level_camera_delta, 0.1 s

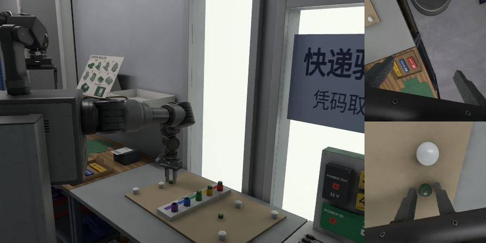R -55 705 1505, 0 100 0, -85 0 52, 33. L -598 196 1339, 0 100 0, -98 0 -19, 110. Base. Camera 737, 0 25 97, 100 0 0

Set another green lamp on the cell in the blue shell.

R500500500500500500485 L500500500 B500500500
